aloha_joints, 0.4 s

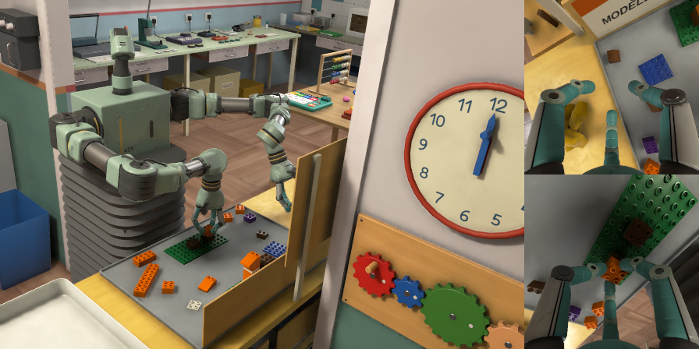R joints 88 7 -96 104 -126 101 64, 405 45 857, 0 0 -100, -100 -3 0, 25, tips 0 -16 143, 20 10 145, -21 9 145. L joints 93 51 -94 112 -143 92 -46, 571 267 934, 47 5 -88, 11 -99 1, 56, tips 0 36 146, 31 -18 146, -31 -18 147. Torso joints 320. Base. Camera 1359 -930 1723, -55 71 -44, 76 64 8
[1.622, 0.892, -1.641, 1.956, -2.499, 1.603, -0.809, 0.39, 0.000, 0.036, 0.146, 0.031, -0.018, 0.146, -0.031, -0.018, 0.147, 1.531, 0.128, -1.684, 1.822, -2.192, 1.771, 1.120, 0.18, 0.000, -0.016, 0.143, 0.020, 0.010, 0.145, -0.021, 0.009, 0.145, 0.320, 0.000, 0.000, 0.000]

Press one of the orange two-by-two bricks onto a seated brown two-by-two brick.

[1.622, 0.892, -1.641, 1.954, -2.498, 1.602, -0.810, 0.39, 0.000, 0.036, 0.146, 0.031, -0.018, 0.146, -0.031, -0.018, 0.147, 1.521, 0.118, -1.697, 1.807, -2.197, 1.769, 1.117, 0.07, 0.000, -0.009, 0.140, -0.005, 0.003, 0.132, 0.004, 0.003, 0.133, 0.320, 0.000, 0.000, 0.000]
